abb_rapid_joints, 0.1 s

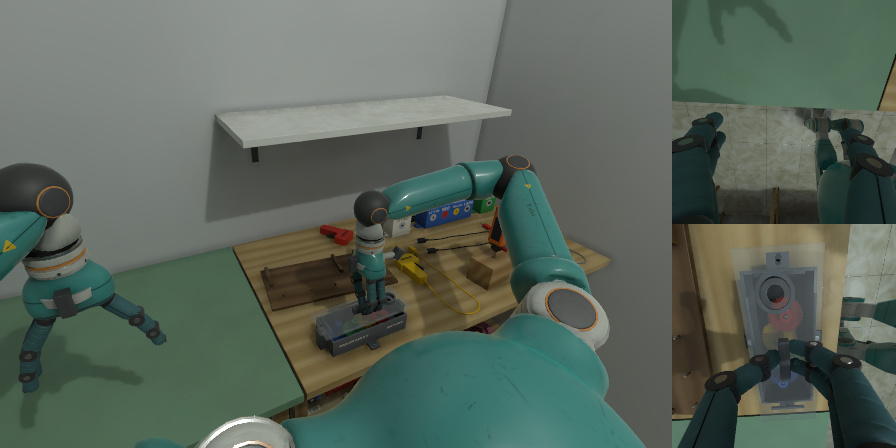R joints 139 68 -91 122 -71 80 81, 424 -114 77, -1 1 -100, -100 0 1, 6, tips 0 -11 145, 12 12 146, -12 12 146. L joints 155 112 -86 121 -60 112 -43, 361 361 221, 0 0 -100, 0 -100 0, 126, tips 0 75 145, 12 -74 147, -12 -74 147. Torso joints 291. Base. Camera -94 239 617, 78 -41 -48, -46 -89 2
T_ROB_R: MoveAbsJ [139.2,68.3,-90.9,122.5,-71.1,79.8,81.2], vmax, fine, tool0;
T_ROB_R: g_MoveTo 6.2;
T_ROB_R: Set_thumb [0.0,-11.4,144.7];
T_ROB_R: Set_index [11.5,11.8,146.1];
T_ROB_R: Set_middle [-11.5,12.0,146.0];
T_ROB_L: MoveAbsJ [155.2,111.7,-86.3,120.8,-59.6,112.3,-43.5], vmax, fine, tool0;
T_ROB_L: g_MoveTo 126.1;
T_ROB_L: Set_thumb [0.0,75.1,145.4];
T_ROB_L: Set_index [11.5,-74.1,146.5];
T_ROB_L: Set_middle [-11.5,-74.1,146.5];
Set_torso [291.3];
Set_base [0.0,0.0,0.0];

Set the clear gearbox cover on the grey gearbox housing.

T_ROB_R: MoveAbsJ [139.1,67.8,-91.0,122.2,-71.1,80.0,81.3], vmax, fine, tool0;
T_ROB_R: g_MoveTo 0.0;
T_ROB_R: Set_thumb [0.0,8.0,134.9];
T_ROB_R: Set_index [11.5,-3.2,139.0];
T_ROB_R: Set_middle [-11.5,-3.0,139.8];
Set_base [-0.1,-0.1,0.0];
